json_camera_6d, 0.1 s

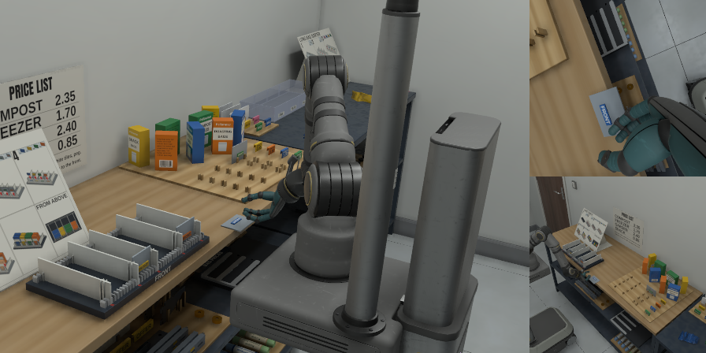R -47 76 1694, -98 2 19, 12 84 53, 22, tips 13 22 104, 18 57 105, 4 57 105. Base. Camera 757, 6 -93 -36
{"arm": {"position": [-0.047, 0.076, 1.694], "rotation": [0.147, -0.541, 0.828, 0.122, 0.840, 0.528], "gripper": 0.022, "thumb": [0.013, 0.022, 0.104], "index": [0.018, 0.057, 0.105], "middle": [0.004, 0.057, 0.105]}, "base": [0.000, 0.000, 0.000]}

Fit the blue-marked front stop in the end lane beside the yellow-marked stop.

{"arm": {"position": [-0.019, 0.094, 1.703], "rotation": [0.395, -0.350, 0.849, 0.129, 0.936, 0.326], "gripper": 0.022, "thumb": [0.013, 0.022, 0.104], "index": [0.018, 0.057, 0.105], "middle": [0.004, 0.057, 0.105]}, "base": [0.000, 0.000, 0.000]}
